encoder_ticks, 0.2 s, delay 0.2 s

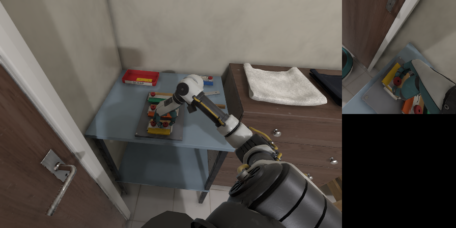R joints 14 47 105 75 -85 -42, 448 -351 56, 0 -1 -100, 55 84 -1, 29, tips 15 25 124, 24 68 126, 6 68 125, -10 41 66, -21 40 59. Torso joints 358. Base. Head -39 44. Camera 68 -58 611, 53 -45 -72, -63 -77 2
2206,2580,3239,2900,1083,1575,29,15,25,124,24,68,126,6,68,125,-10,41,66,-21,40,59,358,0,0,2048,1599,2551

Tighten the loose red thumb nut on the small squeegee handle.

2307,2524,3135,2949,907,1341,4,17,47,119,23,56,123,6,58,122,-10,41,63,-21,40,57,358,0,0,2048,1601,2551
